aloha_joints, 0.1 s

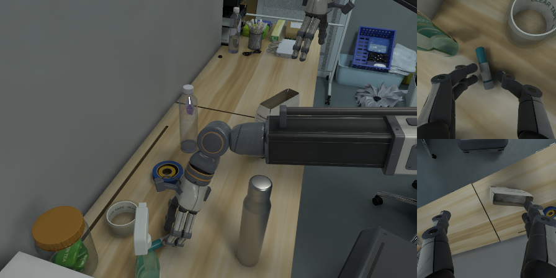R joints -19 112 193 0 -112 -71, 588 18 304, 0 0 -100, 0 100 0, 126, tips 0 -75 146, 12 74 147, -12 74 147. L joints 28 82 188 -22 -64 119, 614 565 24, 13 45 -88, 79 -58 -18, 31, tips 0 25 146, 12 -24 147, -12 -23 146. Torso joints 462. Camera 278 878 628, 48 -64 -60, -78 -62 3
[0.494, 1.438, 0.188, -0.378, -1.109, 2.085, 0.25, 0.000, 0.025, 0.146, 0.012, -0.024, 0.147, -0.012, -0.023, 0.146, -0.335, 1.950, 0.193, 0.000, -1.951, -1.237, 1.00, 0.000, -0.075, 0.146, 0.012, 0.074, 0.147, -0.012, 0.074, 0.147, 0.462]

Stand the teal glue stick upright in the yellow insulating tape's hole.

[0.494, 1.430, 0.188, -0.379, -1.101, 2.088, 0.25, 0.000, 0.025, 0.146, 0.012, -0.024, 0.147, -0.012, -0.024, 0.146, -0.335, 1.950, 0.193, 0.000, -1.951, -1.236, 1.00, 0.000, -0.075, 0.146, 0.012, 0.074, 0.147, -0.012, 0.074, 0.147, 0.462]
